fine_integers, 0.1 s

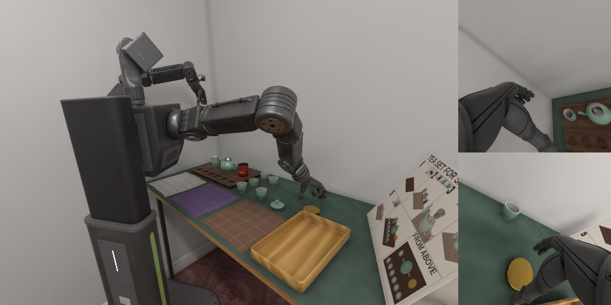R 235 -607 59, 0 0 -100, 47 -88 0, 78, tips 12 -6 104, 20 85 105, 5 85 105, -8 33 55, -18 33 50. L 568 -17 439, 0 0 -100, -100 0 0, 81, tips 13 10 103, 18 -89 104, 3 -90 105, -11 -90 102, -24 -88 86. Base. Camera -581 -550 483, 91 31 -27, 30 -95 -6
23500,-60729,5901,30451,7678,13,7762,1240,-555,10445,2010,8478,10506,504,8458,10525,-803,3346,5525,-1765,3283,4989,56812,-1748,43928,22212,-22212,-47,8060,1265,1034,10330,1774,-8905,10425,335,-8955,10524,-1054,-9011,10210,-2367,-8788,8574,0,0,0

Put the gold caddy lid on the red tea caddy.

23493,-60780,5702,30448,7686,5,7763,1312,-515,10433,2005,8473,10508,500,8474,10524,-808,3344,5529,-1746,3285,4999,56796,-1751,43948,22221,-22222,-20,8060,1265,1034,10330,1774,-8905,10425,335,-8955,10524,-1054,-9011,10210,-2367,-8788,8574,18,0,1
